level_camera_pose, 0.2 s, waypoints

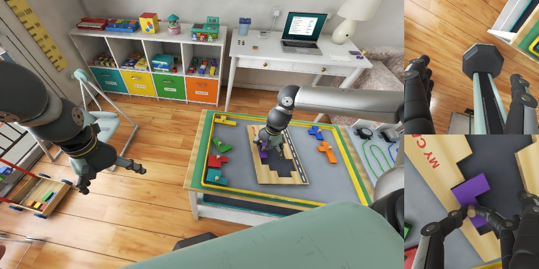R 290 645 423, 7 99 9, 91 -3 -41, 6, tips 0 -13 144, 23 78 145, 0 11 145, -23 78 145. L -248 435 190, 0 100 0, 97 0 25, 126, tips 0 76 145, 23 -74 147, 0 -74 147, -23 -74 147. Base. Camera 692, 0 79 61, 100 0 0
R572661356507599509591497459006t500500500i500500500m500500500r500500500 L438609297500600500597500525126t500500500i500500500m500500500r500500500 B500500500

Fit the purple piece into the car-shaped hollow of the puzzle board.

R572662356508599509591497459000t500521489i500499500m500470483r500499500 B500500501
